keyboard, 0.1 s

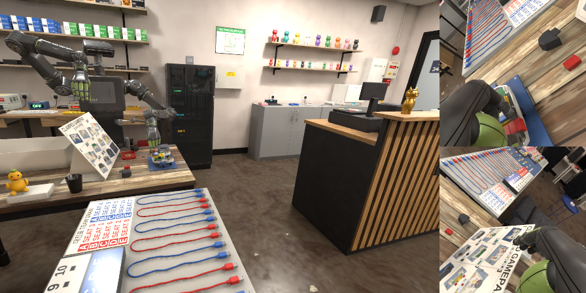R -710 137 1131, 0 100 0, 41 0 -91, 96, tips 15 -12 123, 21 106 124, 4 106 125, -13 107 122, -28 104 102. L -390 435 1156, 1 100 1, -37 -1 93, 6, tips 15 -32 124, 15 -61 125, 7 -45 62, -10 -43 55, -22 -42 51. Base. Camera 1244, 1 32 95, 100 -4 0

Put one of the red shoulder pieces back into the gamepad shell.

L> f2 x6
